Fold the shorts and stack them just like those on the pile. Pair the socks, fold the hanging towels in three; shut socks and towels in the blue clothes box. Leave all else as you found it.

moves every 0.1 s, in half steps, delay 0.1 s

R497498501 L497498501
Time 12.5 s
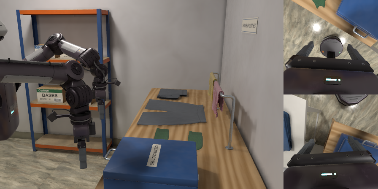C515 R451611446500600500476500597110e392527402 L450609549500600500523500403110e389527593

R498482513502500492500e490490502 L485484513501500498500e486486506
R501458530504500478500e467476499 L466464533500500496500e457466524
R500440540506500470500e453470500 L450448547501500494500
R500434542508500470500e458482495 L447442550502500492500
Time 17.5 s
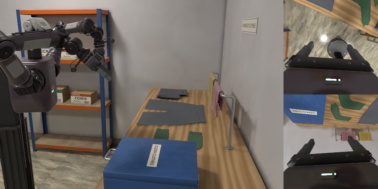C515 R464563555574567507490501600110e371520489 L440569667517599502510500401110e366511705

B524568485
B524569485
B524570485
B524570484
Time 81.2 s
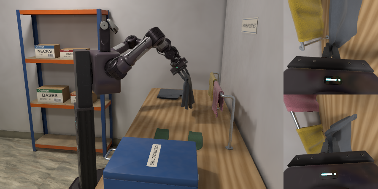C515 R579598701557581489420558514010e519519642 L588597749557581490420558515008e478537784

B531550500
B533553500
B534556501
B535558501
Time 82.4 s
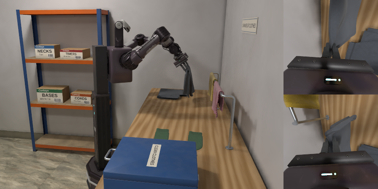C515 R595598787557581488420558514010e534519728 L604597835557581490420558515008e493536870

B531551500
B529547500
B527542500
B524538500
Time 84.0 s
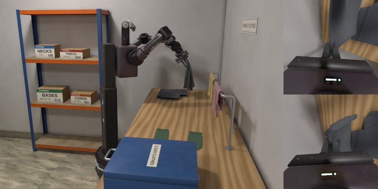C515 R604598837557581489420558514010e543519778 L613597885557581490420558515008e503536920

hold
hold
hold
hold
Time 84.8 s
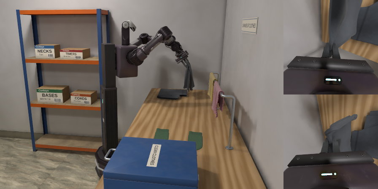C515 R604598837557581488420558514010e543519778 L613597885557581490420558515008e503536920

hold
hold
hold
hold
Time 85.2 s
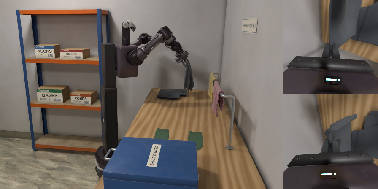C515 R604598837557581488420558514010e543519778 L613597885557581490420558515008e503536920

hold
R501510498499500497500 L501510498499500497500
R505522498500500496500 L505524498498500495500
R508528497500500496500 L507530499498500495500
R508526497500500496500 L507526499498500495500
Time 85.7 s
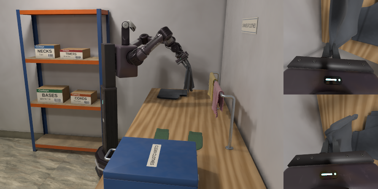C515 R605600837558580488421560514010e544520778 L614600885558580489421559515008e503538921

R504526495501500494500 L505526498499500493500
R504526495501500494500 L505524498499500493500
R506524496498500495500 L505526498501500494500
R505526498498500495500 L504526500500500496500
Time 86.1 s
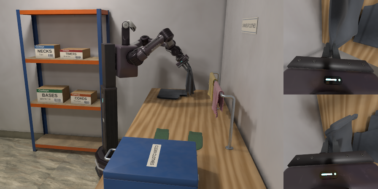C515 R607607836562578489423563515010e546523779 L616607885562578488423563514008e504542923

R498528499 L497528501499500497500
R488528501 L489526504
R482526500e506510514 L481528502
R481526502e505508513 L481526502
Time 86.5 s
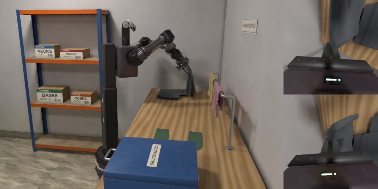C515 R607613836563576488425564514010e548526781 L616613885563577488425564514008e504546924

R483528503e506512514 L484526501
R483528503 L485526504
R479518503 L479520503
R472508502 L471510504e489498514
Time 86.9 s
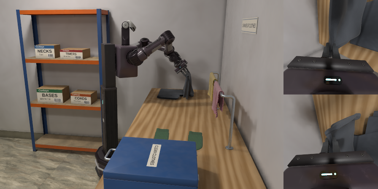C515 R604620837563576488425564514010e549528783 L613620885563577488425564514008e503548927

R467504504 L468502507
R466504506 L466502506
R469506505 L469506505
R469506505 L471506506
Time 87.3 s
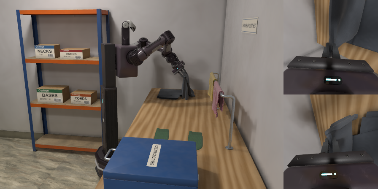C515 R598622838563576488425565514010e549528785 L607622886563577488425564514008e500548931

R470506503 L471504506
R470506503 L469504505
R471506504 L470506503
R471508504 L473508505
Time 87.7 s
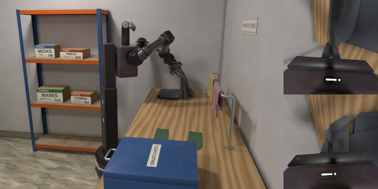C515 R591623839563576488425564514010e549528788 L600623888563577488425564514008e496548935

R471510504e498502519 L473510505
R473512505e490492524 L473512505
R474510503e484486528 L473510505
R472510502e489492523 L471510504
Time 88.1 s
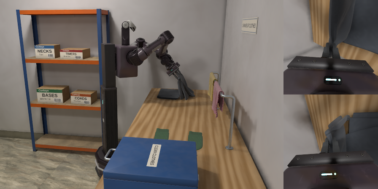C515 R586626840563576488425564514010e548527792 L595626889563577488425564514008e492549939

R472510502e498502519 L472510502
R474510503e501506516 L477510502
R484506501e502506510 L486506502
Re501504503
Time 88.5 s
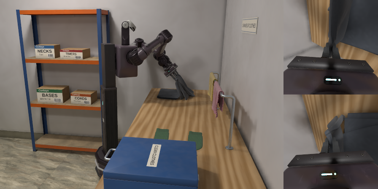C515 R580628841563576488425564514010e546526796 L589628890563577488425564514008e489550941

hold
hold
hold
hold
hold
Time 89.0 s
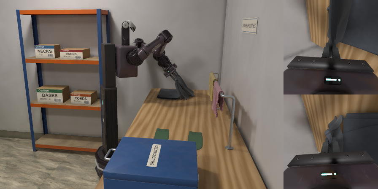C515 R580629842563576488425564514010e546527797 L589629890563577488425564514008e489550942

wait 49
R500498500
R504498502 L504498502 B497499500
R507500503 L508498506 B494499500
R511498505 L510496507 B491498500
R514496509 L514494509 B490498500
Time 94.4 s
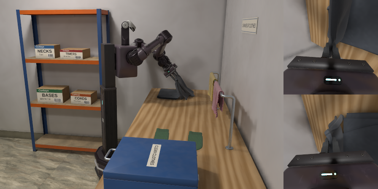C515 R580629842563577488425564514010e545527796 L589629890563577488425564514008e488550941

R518498513 L518498513e511500492 B488497500
R522500515 L522498515 B487497500
R522498515 L522498515 B486497500
R521498512 L520498514 B486497499
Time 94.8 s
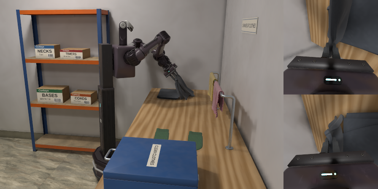C515 R580629842563577488425564514010e541528795 L589629890563577488425564514008e485550937

R519498511 L518498513 B487497499
R517498511 L516496512 B489497500
R514498509 L514498511 B491498500
R510498507 L510500507 B493499500
